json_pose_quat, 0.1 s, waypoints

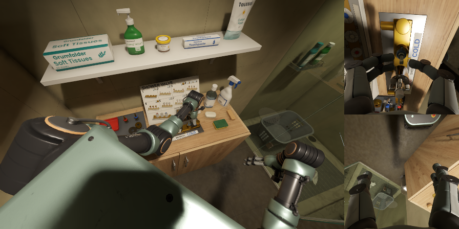R 461 -258 1013, 0 0 -100, 0 100 0, 126, tips 0 -75 146, 12 74 147, -12 74 147. L 576 178 934, 0 0 -100, -65 -76 0, 26, tips 0 22 129, 12 -21 130, -12 -21 131. Base. Head 32 54. Camera 116 38 1661, 50 31 -81, 53 -85 0
{"right": {"position": [0.461, -0.258, 1.013], "rotation": [0.001, 0.000, -1.000, 0.000], "gripper": 0.126, "thumb": [0.000, -0.075, 0.146], "index": [0.012, 0.074, 0.147], "middle": [-0.012, 0.074, 0.147]}, "left": {"position": [0.576, 0.178, 0.934], "rotation": [0.002, 0.939, -0.344, -0.001], "gripper": 0.026, "thumb": [0.000, 0.022, 0.129], "index": [0.012, -0.021, 0.130], "middle": [-0.012, -0.021, 0.131]}, "base": [0.000, 0.000, 0.000], "head": [0.557, 0.943]}

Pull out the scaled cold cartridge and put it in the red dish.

{"right": {"position": [0.461, -0.257, 1.013]}, "left": {"position": [0.576, 0.177, 0.903], "rotation": [0.002, 0.939, -0.344, 0.002], "thumb": [0.000, 0.022, 0.130], "index": [0.012, -0.022, 0.131]}, "base": [0.000, 0.001, -0.001], "head": [0.554, 0.943]}
